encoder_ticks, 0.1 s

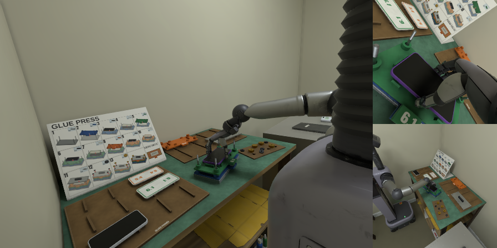R joints 149 77 26 107 -78 -45 5, 493 -285 61, -3 10 -99, 95 31 0, 67, tips 13 -1 105, 17 78 105, 3 78 106, -11 78 102. Torso joints 627. Base. Camera 47 205 366, 77 -59 -24, -63 -77 -10
3747,2923,2348,3264,1166,1540,2105,67,13,-1,105,17,78,105,3,78,106,-11,78,102,627,0,0,2048

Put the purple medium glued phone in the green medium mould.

3737,2921,2343,3265,1164,1554,2104,52,13,23,105,18,66,106,4,70,105,-11,74,102,627,0,0,2048
